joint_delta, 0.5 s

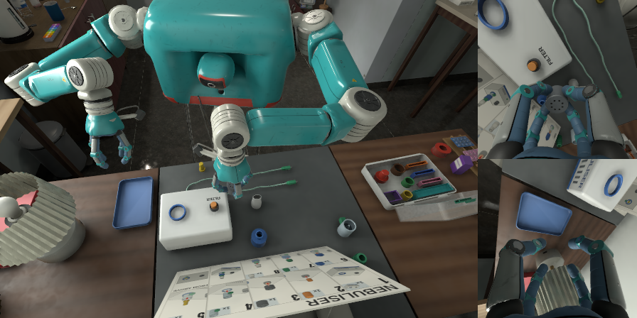R joints 49 60 -33 136 64 -102 80, 412 -248 190, 43 3 -90, 89 -16 42, 50, tips 0 -32 123, 31 0 123, 0 32 123, -31 0 123. L joints 80 32 -62 94 -97 99 -80, 453 74 157, 1 1 -100, -91 -42 -1, 24, tips 0 18 122, 19 0 122, 0 -20 122, -19 0 122. Torso joints 434. Base. Camera 771 113 696, -60 -5 -80, -8 100 0

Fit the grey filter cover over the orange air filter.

R500500500500500500500499t500500501i500500500m500500500r500500500 L563407497343503501452485t500472481i462500469m500538469r539500468 B500500500
